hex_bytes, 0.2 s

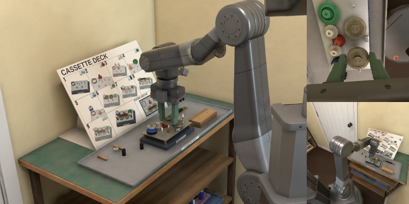R 26 639 1315, 0 100 0, 80 0 -60, 41. Base. Camera 1531, -2 40 92, 100 4 0

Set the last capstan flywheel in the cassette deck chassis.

7FE7FF84780C815801AEA800800800
